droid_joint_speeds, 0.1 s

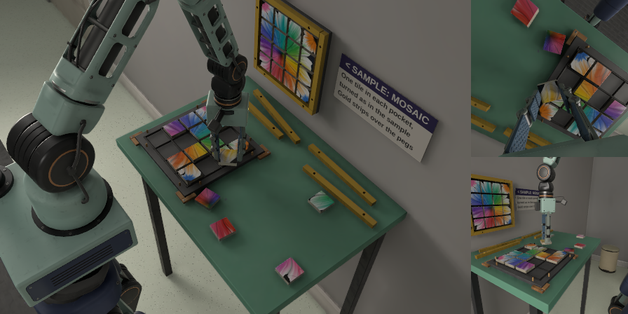R joints -8 41 2 118 -4 22 -34, 443 72 69, -1 0 -100, -74 68 0, 46. Torso joints 438. Base. Camera -58 -628 1035, 39 53 -75, 80 -60 0

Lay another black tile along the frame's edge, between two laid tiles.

[0.00, -0.08, 0.25, 0.26, -0.59, -0.16, -0.79, 0.73, 0.000, 0.000, 0.000, 0.00]
